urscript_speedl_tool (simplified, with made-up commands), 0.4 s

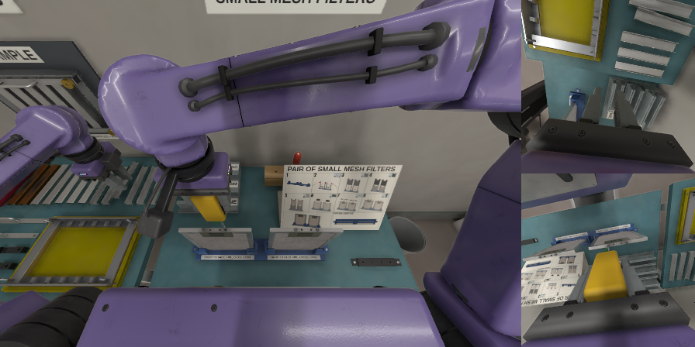R -94 310 148, 1 100 0, -100 1 -1, 46. L -414 441 280, 0 100 0, 0 0 100, 26. Base. Head 0 55. Camera 1452, 0 82 57, 100 0 0

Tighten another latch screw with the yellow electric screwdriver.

right: speedl(in_tool([-0.001, -0.001, 0.020, 0.00, 0.00, 0.00]), a=5)
right: rq_move(157)
left: speedl(in_tool([0.000, 0.000, 0.000, 0.00, 0.00, 0.00]), a=5)
left: rq_move(185)
set_base([0.000, 0.000, 0.000])
set_head([0.00, 0.00])
